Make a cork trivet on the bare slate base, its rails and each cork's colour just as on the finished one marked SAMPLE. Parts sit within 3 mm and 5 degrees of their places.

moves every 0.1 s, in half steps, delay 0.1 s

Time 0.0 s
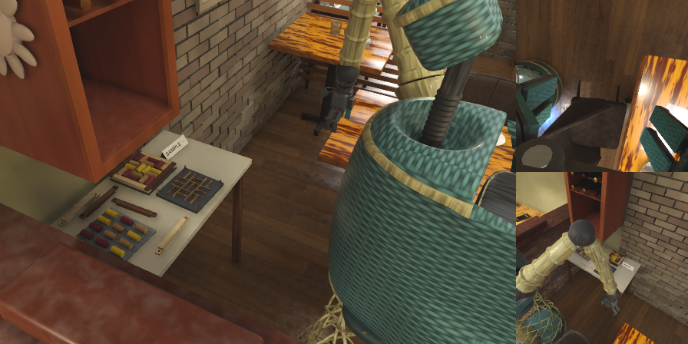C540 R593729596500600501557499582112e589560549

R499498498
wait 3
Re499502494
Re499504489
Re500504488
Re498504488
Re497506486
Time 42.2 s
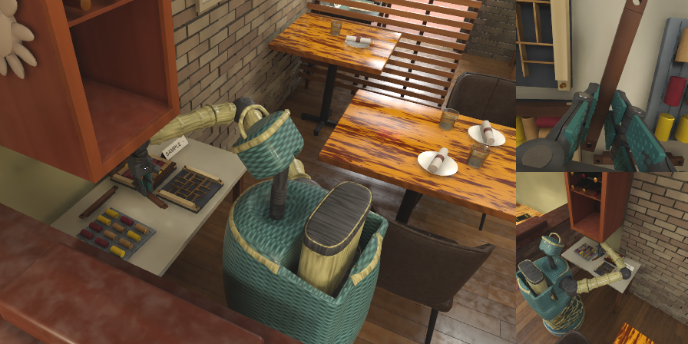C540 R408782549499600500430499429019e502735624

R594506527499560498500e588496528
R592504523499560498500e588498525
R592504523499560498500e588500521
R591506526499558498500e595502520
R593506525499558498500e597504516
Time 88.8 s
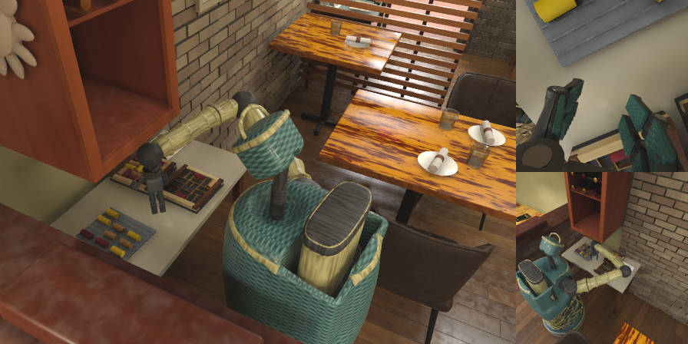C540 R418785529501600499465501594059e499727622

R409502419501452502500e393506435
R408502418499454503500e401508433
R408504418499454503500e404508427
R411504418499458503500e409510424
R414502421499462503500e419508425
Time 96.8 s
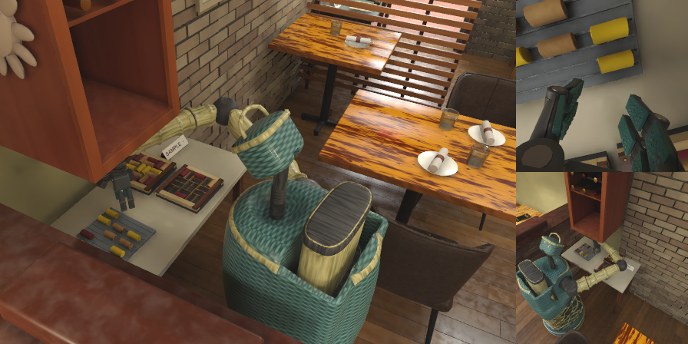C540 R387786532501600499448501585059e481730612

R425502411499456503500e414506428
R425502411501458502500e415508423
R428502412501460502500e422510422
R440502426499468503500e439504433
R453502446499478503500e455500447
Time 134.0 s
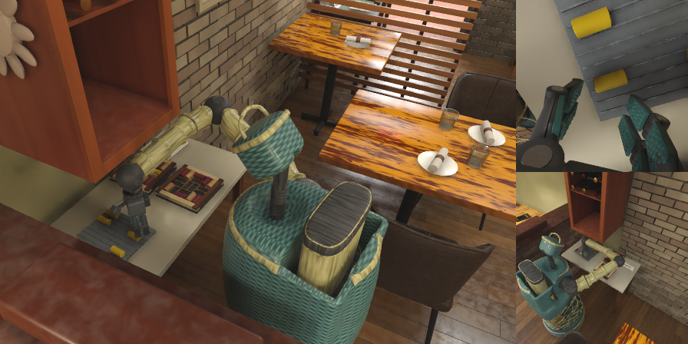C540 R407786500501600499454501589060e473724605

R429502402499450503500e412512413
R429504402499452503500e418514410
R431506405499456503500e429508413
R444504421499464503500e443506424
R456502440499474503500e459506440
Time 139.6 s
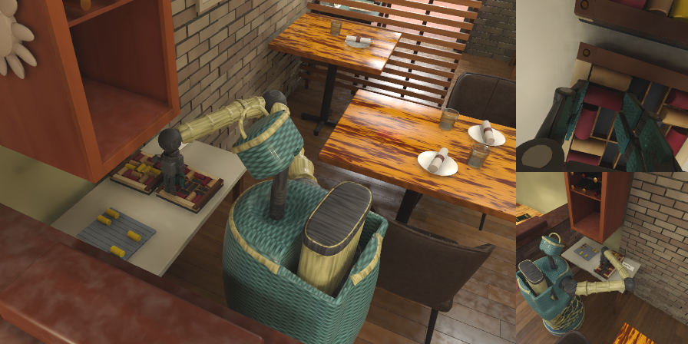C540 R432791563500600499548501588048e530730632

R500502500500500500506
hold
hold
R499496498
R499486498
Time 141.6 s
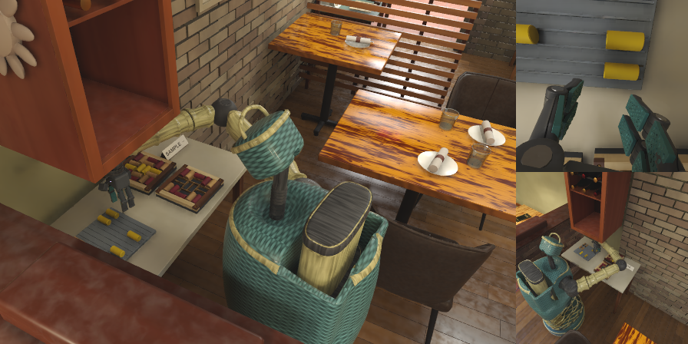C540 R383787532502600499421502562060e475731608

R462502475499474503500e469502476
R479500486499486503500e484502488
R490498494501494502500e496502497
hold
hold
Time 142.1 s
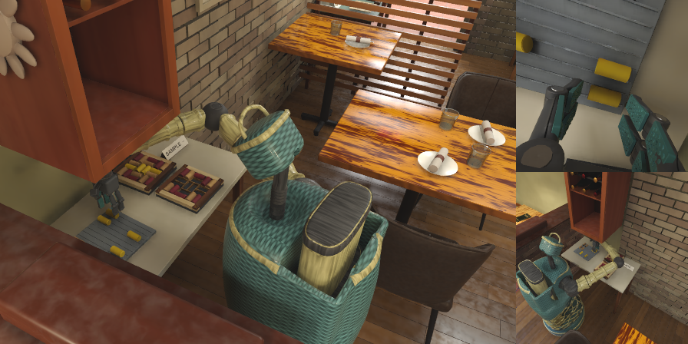C540 R377787528501600499413501550060e470732604

hold
R500512500
R497524499
R497526499
R497522499
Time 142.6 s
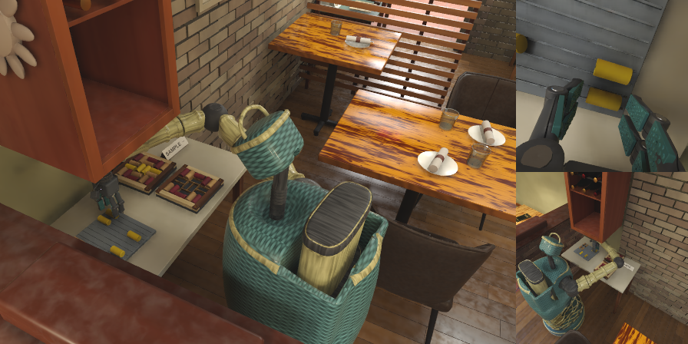C540 R376790528501600499414501550060e470733604

R500514500
R500508500500500500479e502512504
hold
hold
hold
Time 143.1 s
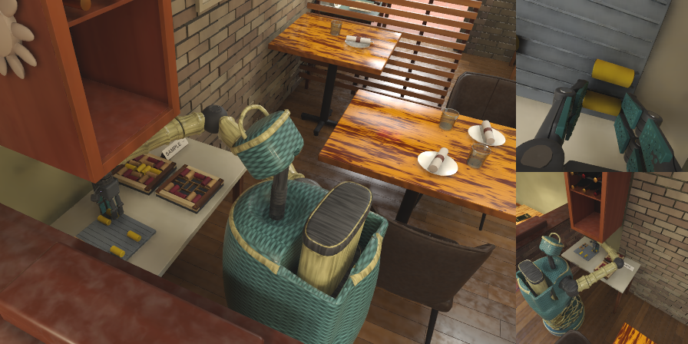C540 R376793528500600499414501550048e470735605

hold
R500488500
R503472501
R514452504e513478507
R530442513e527474517
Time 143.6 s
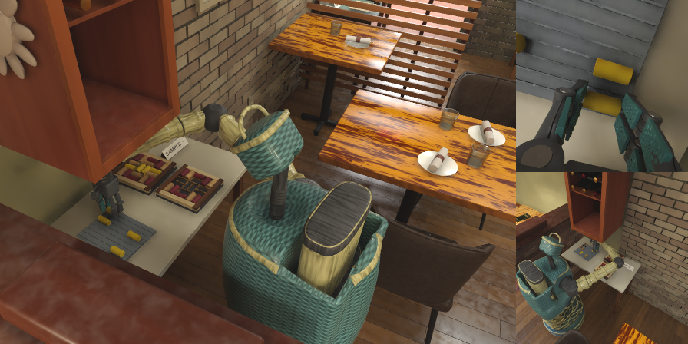C540 R377789529501600499414501550048e470733604

R563452529e554476537
R594472545500500500500e583488558
R607490551e595500563
R610502552499498498500e600504560
R610506552e602508554
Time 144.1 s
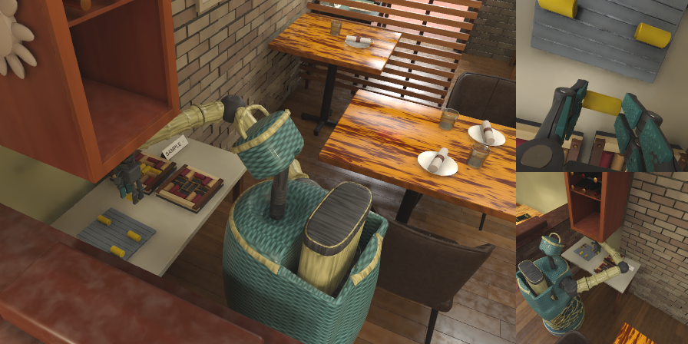C540 R398780539499600499413499550048e487729616

R610506552e607510551
R610506552e611512547
R612506551e615514541
R612506551499498498500e621514535
R610506552e624512529
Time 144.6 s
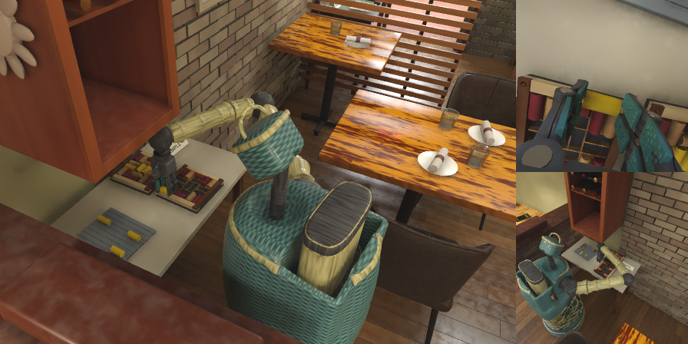C540 R428782553499600499413500549048e517732629

R609506551e625514521
R605506548501498497500e624514515
R591504542e606516507
R570502533
R545502521
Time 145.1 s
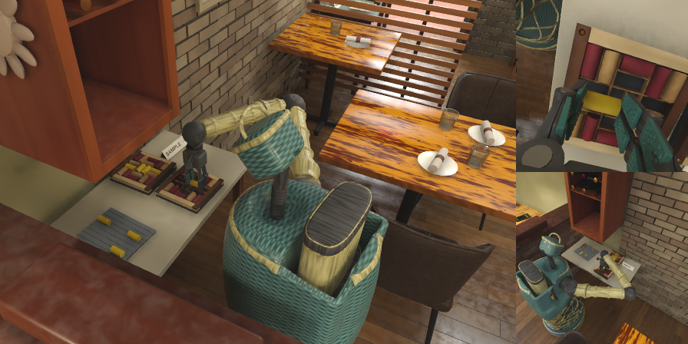C540 R455783565499600499412500548048e551736635

R525502512
R509500504
hold
hold
hold
R500514500
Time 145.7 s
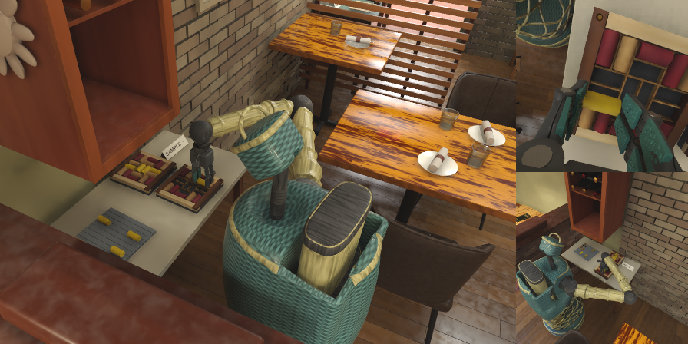C540 R460783568500600499412500548048e560736635

R500528500
R498532501
R500528500
R500522500
R499514498e498512501
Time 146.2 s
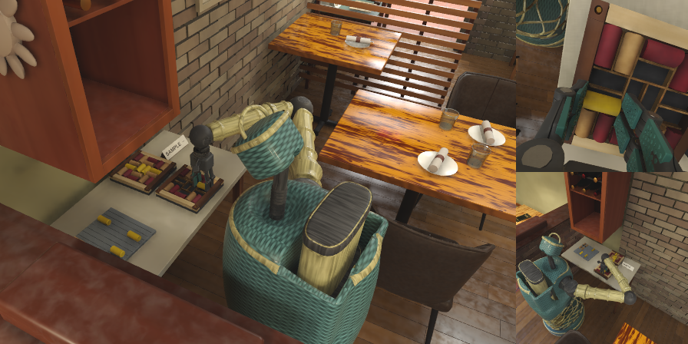C540 R460790568500600499412501548048e560738635

R499506498
R499502498500500500510
R500500500500500500506
hold
hold
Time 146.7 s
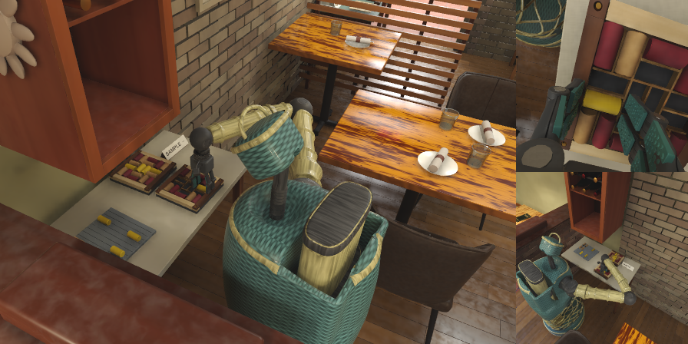C540 R460792568500600499412501548057e560740635

R501498497
R499486498
R495474496
R479468477
R457468457500500500505e427482499
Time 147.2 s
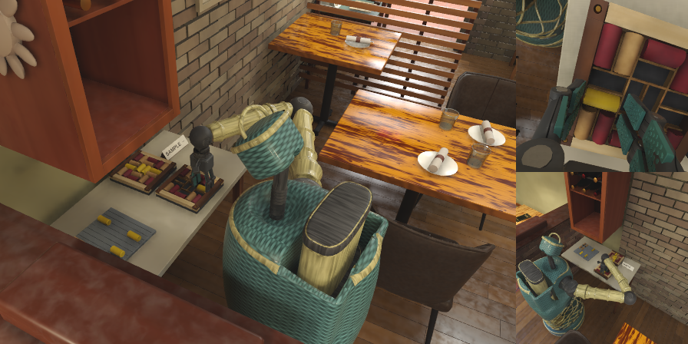C540 R460789568500600499412500548054e559739635

R435478437e392478494
R420492423e368478487
R412498416e360484480
R411502414500502500500e363488474
R413502415e367486464
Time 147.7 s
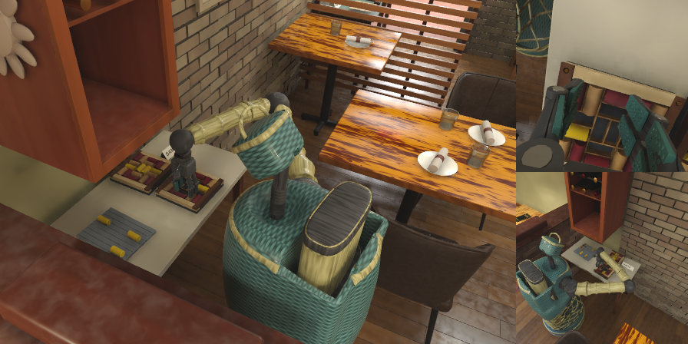C540 R442784551501600499412501548059e530733633

R413502415e373488457
R412502416e379490452
R412504416e386490448
R412502416e390494443
R412502416499502503500e393496437
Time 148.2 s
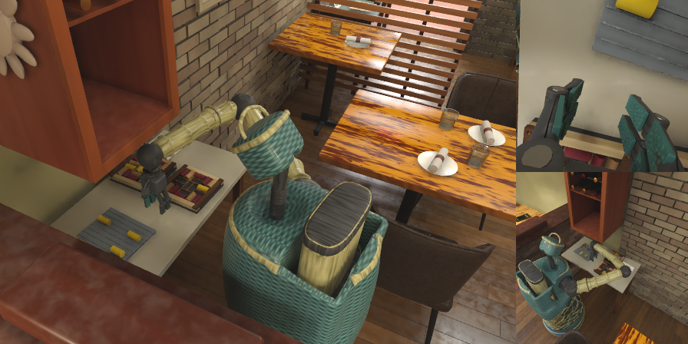C540 R418785528501600499413501549059e495729620

R412504416e397498431
R412504416e401500426
R412504416e408496422
R412502416e414498419
R412502416e420500418
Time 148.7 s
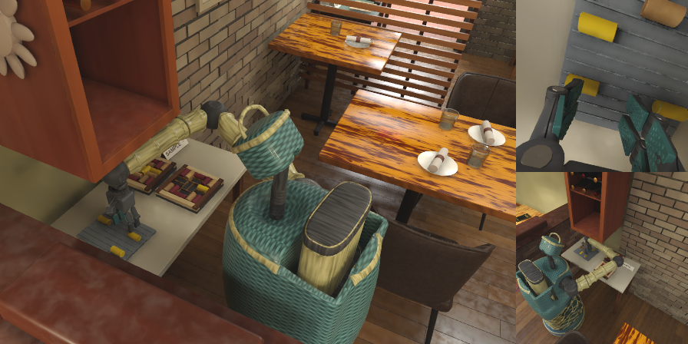C540 R394786505501600499413502550059e467728601

R416502420e426502417
R428502434501502502500e441500427
R445500448e455504442
R464500467
R479502482
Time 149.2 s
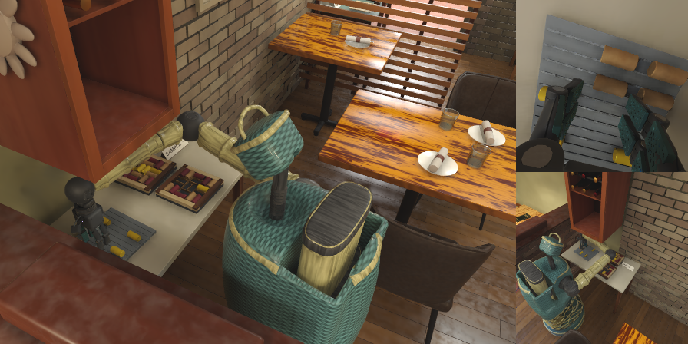C540 R374786485501600499414502550059e448729579

R490500494499500503500
hold
hold
hold
R501512502
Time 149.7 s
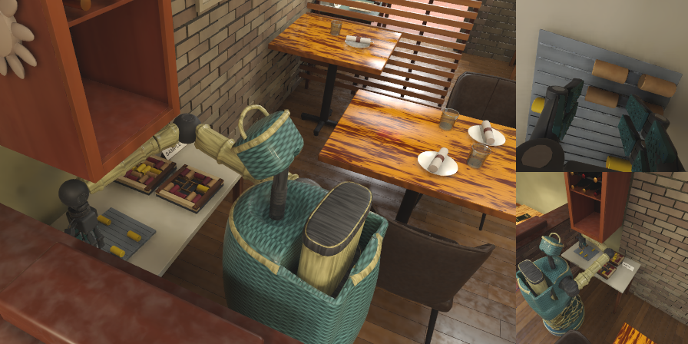C540 R371787482500600499414501550059e446729577

R503522501
R503526501e501516506
R502522499e501518506
R500516500
R500506500500500500480
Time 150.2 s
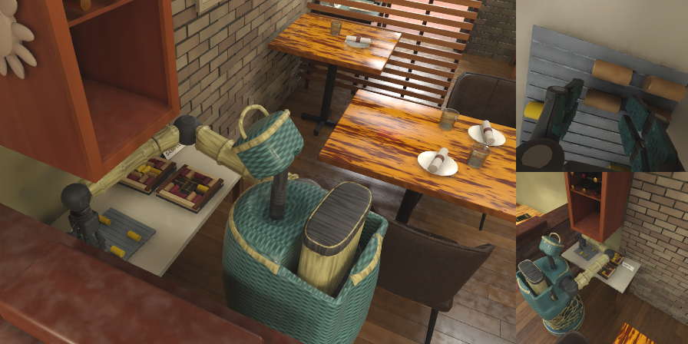C540 R372792483500600499414501550059e446732578

R500502500
hold
hold
R500498500
R500486500
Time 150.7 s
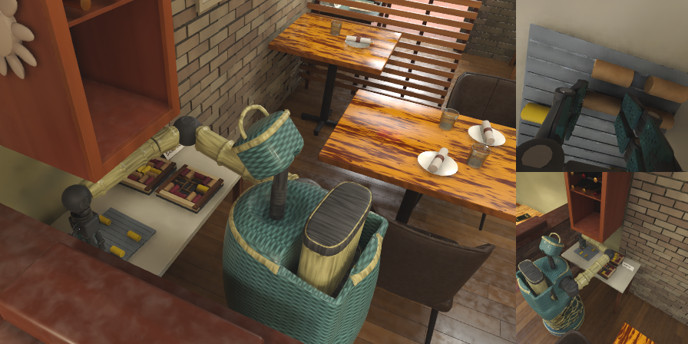C540 R372793483500600499414501550048e446732578

R501472502
R508454511e509480509
R520444528e522476524
R538454559e545478553
R554472584e564488577
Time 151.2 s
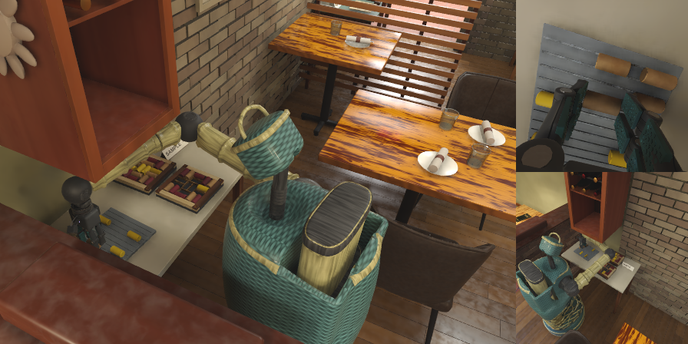C540 R373784486500600499414500550048e449727580

R564490597e573502586
R566500601e580506586
R566504601501498497500e586506583
R566504601e586508576
R567506600e592512573
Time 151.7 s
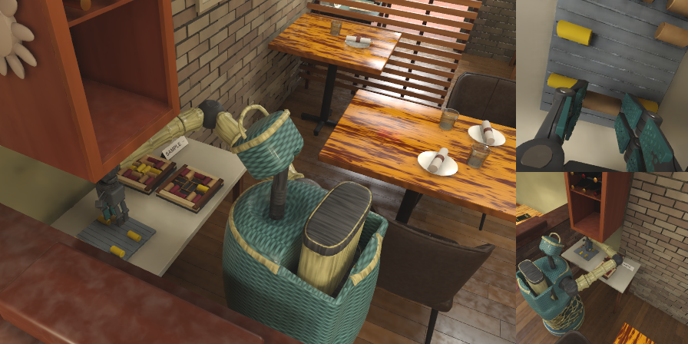C540 R390780511499600499413500550048e469727602

R567506600e597514571
R566504601e601512566
R566504601499498498500e605510560
R566506601e605510552
R566504601e608516549
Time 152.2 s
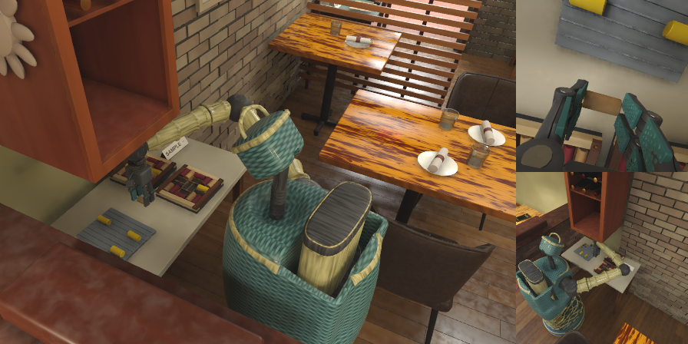C540 R408782538499600498413500549048e496730621

R566504601e609514542
R566504601502498499500e610514536
R566504598e609516530
R563504596e603512522
R552504581e588512516
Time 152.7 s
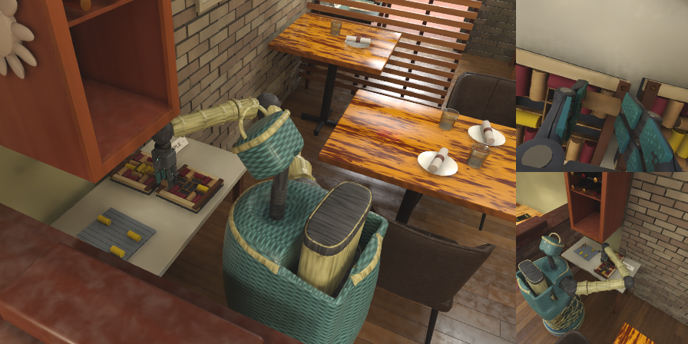C540 R426783566499600498412500548048e527734632

R539502561e566508510
R525502539e541506505
R514500522e522504502
R506500511
hold
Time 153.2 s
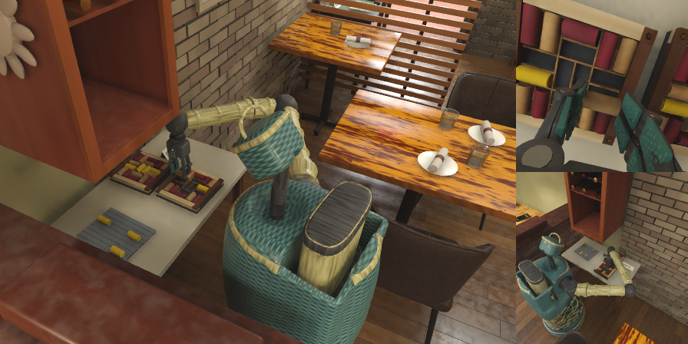C540 R435784581500600499412500548048e543736635

hold
hold
hold
R499514498
R496528497
R496532497
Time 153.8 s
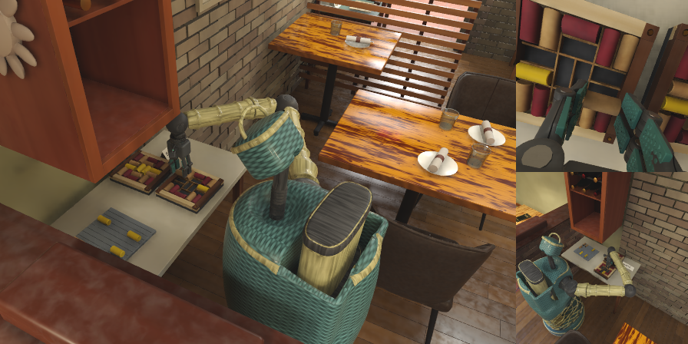C540 R436785581500600499412500548048e543737635

R499528498
R500520500
R500512500
R499506498
R499504498500500500510
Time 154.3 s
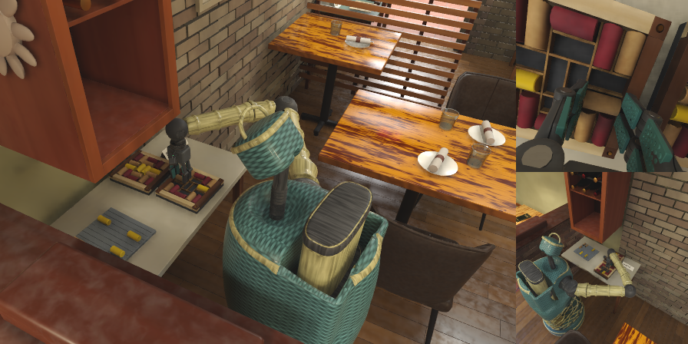C540 R435791581500600499412500548048e543739635

R500502500500500500506
R500500500
hold
R499496498e498508501
R499486498
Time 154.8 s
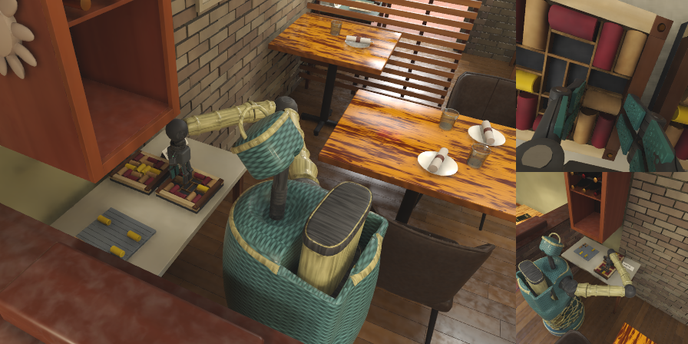C540 R435792581500600499412500548054e543739635

R497474495
R481466478
R463466456502500499505
R442478434e414486487
R426492417e391490479
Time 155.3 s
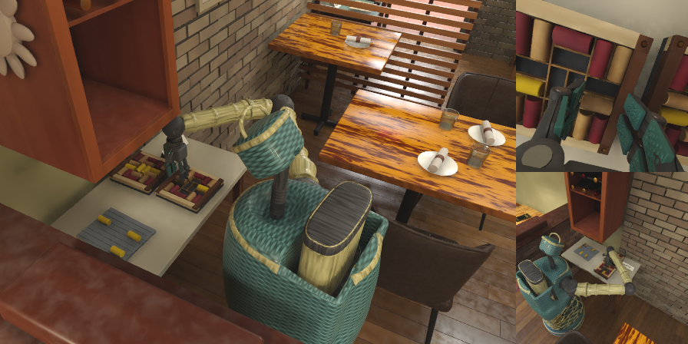C540 R431785577500600499412500548054e537736634

R421500411e382488470
R420500409e386486466
R422502410e391490461
R422504410499502503500e392496456
R420504411e397496453
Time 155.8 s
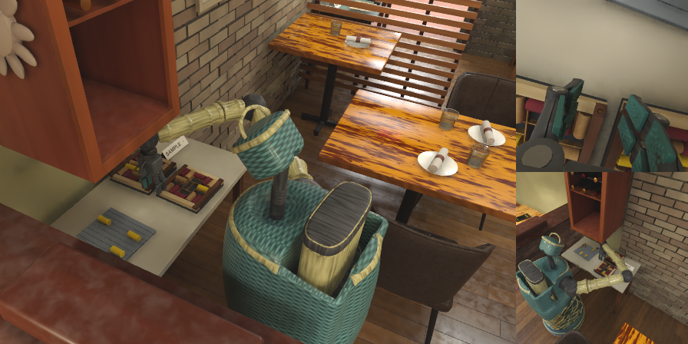C540 R410784553501600500412501548059e506733626

R420502411e395494443
R420502411e400496440
R420504411e401500435
R420504411500502500500e406496430
R422504410e411498427
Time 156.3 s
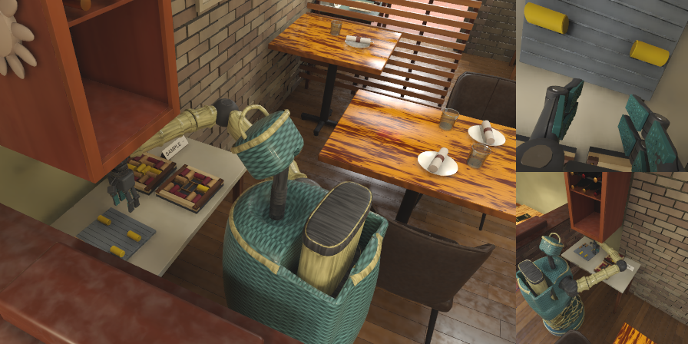C540 R389785529500600499413501549059e478731610

R421502408e416500425
R420502411e417502417
R420504411e422502415
R424504414499502503500e430504415
R436502428e445500427
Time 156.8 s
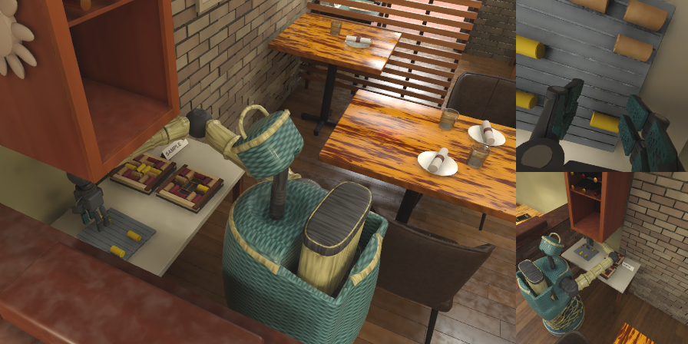C540 R367786505502600500413502550059e454731588

R451500447e460500442
R467500468e476500463
R481500481e487502480
R492500493
hold
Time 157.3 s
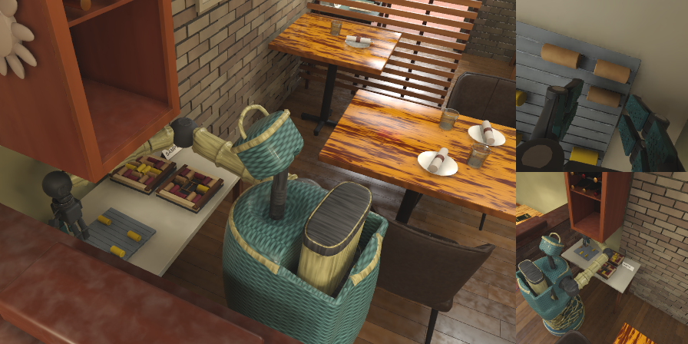C540 R355786491501600499414501551059e443731573

hold
hold
R500510500
R500522500
R498526501
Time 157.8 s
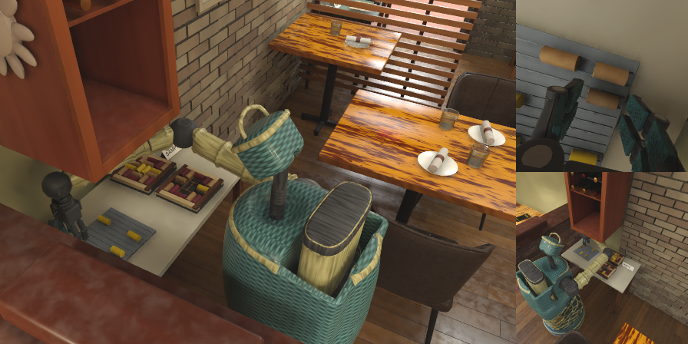C540 R355787491500600499414501550059e443732573

R499522498
R499514498
R500508500500500500480
hold
hold
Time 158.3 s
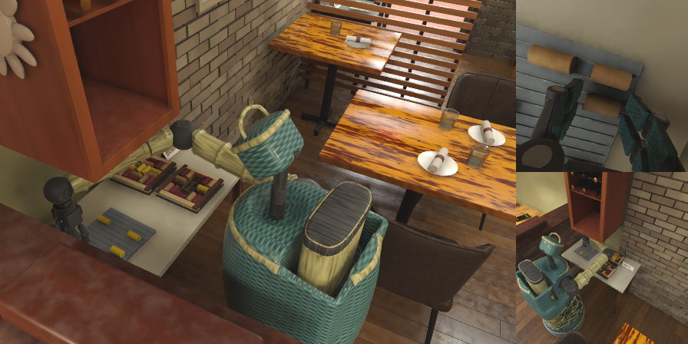C540 R355792491500600499414501550057e443734573

hold
hold
R500488500e500500500
R503472501e504490503
R510454506e509480509
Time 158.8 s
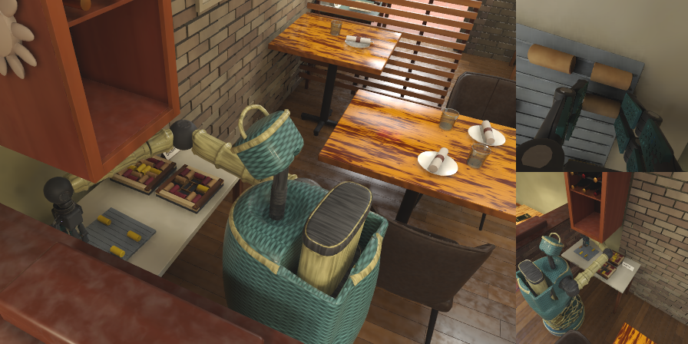C540 R355792491500600499414501551048e443734573

R524444515e518472520
R551452536e537474548
R578470556e555484573
R591488564500498500500e569492586
R594498565e572498584
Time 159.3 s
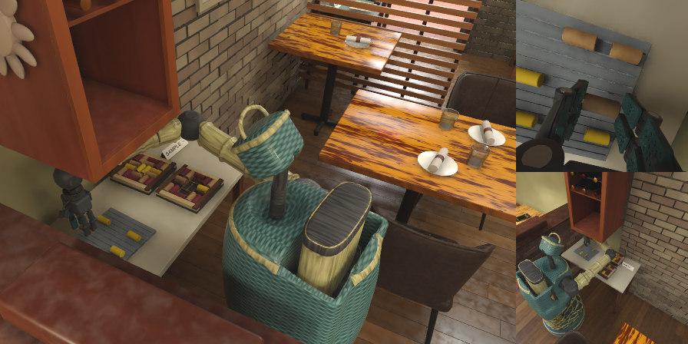C540 R366780498499600499414500551048e451728583

R593502563e571504578
R594504565e577504576
R594504565e579506571
R594504565e584506568
R594504565e591504567
